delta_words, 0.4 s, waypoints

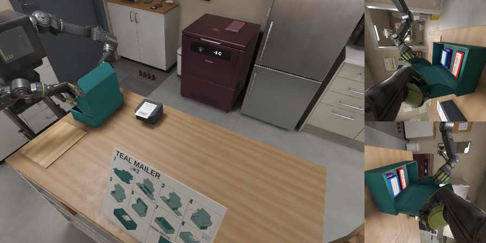R -495 672 787, 76 64 -14, 24 -8 97, 0, tips 15 32 124, 21 45 123, 4 49 125, -12 59 121, -28 49 109. L -381 673 1002, 52 64 -56, 68 8 73, 0, tips 15 -37 124, 21 -51 124, 4 -50 125, -12 -53 121, -28 -51 109. Base. Camera 1702, 2 71 70, 100 -3 0

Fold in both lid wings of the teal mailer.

R right 4 down 3 away 10 tipaway 1 cw 17 tipright 1t502516495i499494497m500496498r500501500l500500500 L left 7 down 3 near 8 tipnear 1 ccw 16t501487495i499506497m501505497r500500500l501501500 B500500500
